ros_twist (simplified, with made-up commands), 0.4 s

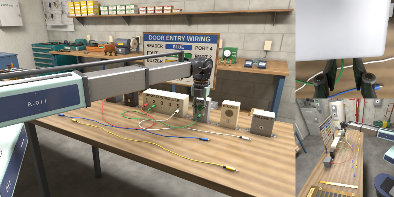R 879 207 935, 0 0 -100, 60 -80 0, 26. Base. Camera 323 -562 1345, 34 88 -35, 93 -36 -1

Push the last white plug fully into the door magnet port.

twist: {linear: {x: 0.020, y: -0.074, z: 0.005}, angular: {x: 0.00, y: 0.00, z: -0.66}}
gripper: {position: 0.026}
cmd_vel: {linear: {x: 0.000, y: 0.000}, angular: {z: 0.000}}
